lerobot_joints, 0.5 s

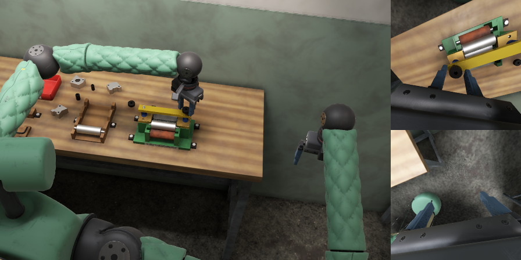R joints -59 85 86 109 96 -116 15, 510 -714 235, 0 0 -100, 0 -100 0, 110. L joints 97 4 -85 88 97 -96 -121, 696 -253 150, 0 0 -100, 44 90 0, 40. Torso joints 548. Base. Camera -305 -482 1228, 64 12 -76, 25 -97 6
{"right_j1.pos": -58.7, "right_j2.pos": 84.6, "right_j3.pos": 85.5, "right_j4.pos": 108.6, "right_j5.pos": 95.8, "right_j6.pos": -115.9, "right_j7.pos": 14.6, "right_grip.pos": 100, "left_j1.pos": 97.1, "left_j2.pos": 4.1, "left_j3.pos": -84.5, "left_j4.pos": 88.4, "left_j5.pos": 96.6, "left_j6.pos": -95.9, "left_j7.pos": -121.0, "left_grip.pos": 37, "t1.pos": 548.0, "forward.pos": 0.0, "left.pos": 0.0, "turn_left.pos": 0.0}

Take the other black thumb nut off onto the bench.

{"right_j1.pos": -58.7, "right_j2.pos": 84.6, "right_j3.pos": 85.5, "right_j4.pos": 108.6, "right_j5.pos": 95.7, "right_j6.pos": -115.9, "right_j7.pos": 14.6, "right_grip.pos": 100, "left_j1.pos": 96.0, "left_j2.pos": 4.0, "left_j3.pos": -83.4, "left_j4.pos": 88.5, "left_j5.pos": 95.5, "left_j6.pos": -97.0, "left_j7.pos": -148.8, "left_grip.pos": 14, "t1.pos": 548.7, "forward.pos": 0.0, "left.pos": 0.0, "turn_left.pos": 0.0}
